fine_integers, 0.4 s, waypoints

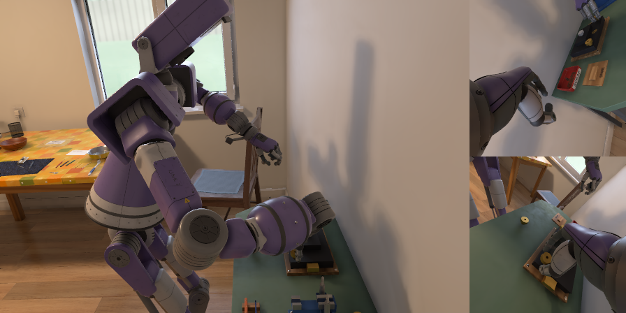R 402 -181 62, 1 0 -100, -15 99 0, 30, tips 15 24 125, 24 70 125, 6 70 126, -10 40 66. L 390 248 138, 34 6 -94, -71 67 -22, 10, tips 18 -29 107, 18 -64 108, 6 -44 74, -10 -41 66. Base. Camera 266 -961 686, -2 92 -38, 100 -1 -6
40207,-18138,6185,-2417,31238,-31,3035,1459,2435,12455,2379,6973,12509,633,6969,12551,-976,4018,6586,39012,24796,13760,-11418,25549,-1250,974,1774,-2922,10674,1773,-6430,10793,637,-4361,7384,-988,-4057,6564,0,0,0

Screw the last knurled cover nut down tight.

40311,-17914,6100,-16147,26922,-62,2221,1458,2985,12455,2379,6623,12509,633,6519,12551,-978,4032,6557,39031,24810,13743,-11419,25554,-1261,970,1765,-2856,10664,1771,-6418,10785,635,-4370,7403,-986,-4057,6509,5,-3,0
